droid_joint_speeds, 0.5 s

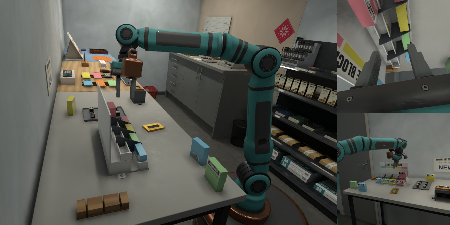R joints 17 7 85 23 91 -112, 714 -114 187, 7 38 -92, -99 -6 -10, 45. Base. Camera 832 675 453, -34 -86 -38, -94 32 11

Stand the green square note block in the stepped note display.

[-0.15, -0.27, 0.35, 0.26, 0.01, 0.19, 0.59, 0.000, 0.000, 0.000]
